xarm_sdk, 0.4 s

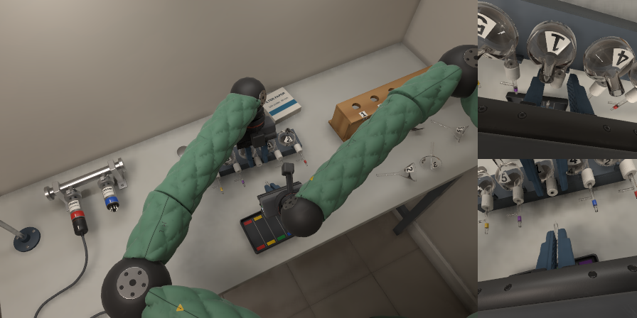R 648 242 57, 71 -6 -71, -8 -100 0, 5. L 747 231 49, -34 3 -94, -11 -99 0, 32. Camera 289 476 904, 48 -20 -85, -43 -90 -3
right.set_servo_cartesian([647.8, 242.5, 57.3, -180.0, -45.1, -4.8])
right.set_gripper_position(35)
left.set_servo_cartesian([747.3, 230.6, 48.5, 179.8, 20.1, -6.2])
left.set_gripper_position(246)

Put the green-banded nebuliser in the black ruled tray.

right.set_servo_cartesian([599.2, 252.3, 55.7, -180.1, -45.1, -1.9])
right.set_gripper_position(1)
left.set_servo_cartesian([747.8, 230.0, 89.3, 179.9, 20.0, -6.2])
